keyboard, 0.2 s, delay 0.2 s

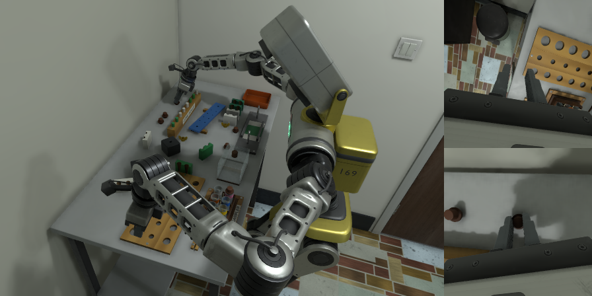R -167 806 1316, -41 91 1, 2 0 100, 18. L -158 663 477, -20 98 5, 22 -1 98, 27. Base. Camera 833, 4 64 77, 100 -6 0

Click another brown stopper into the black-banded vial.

R> r21 s2 x17
